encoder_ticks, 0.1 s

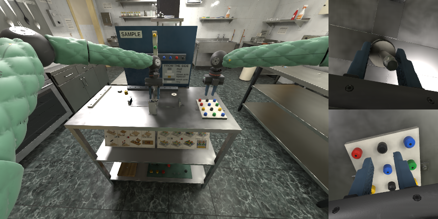R joints 122 47 -124 102 -71 77 -132, 788 -292 76, 0 0 -100, -3 -100 0, 32. L joints 112 26 -117 88 130 -90 51, 772 69 57, -42 1 -91, 2 100 0, 38. Torso joints 537. Camera 151 -2 429, 80 1 -61, 1 -100 0
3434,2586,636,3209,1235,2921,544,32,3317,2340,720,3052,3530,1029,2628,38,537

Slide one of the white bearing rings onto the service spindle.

3434,2586,636,3209,1235,2921,544,32,3311,2340,719,3053,3525,1034,2629,28,537
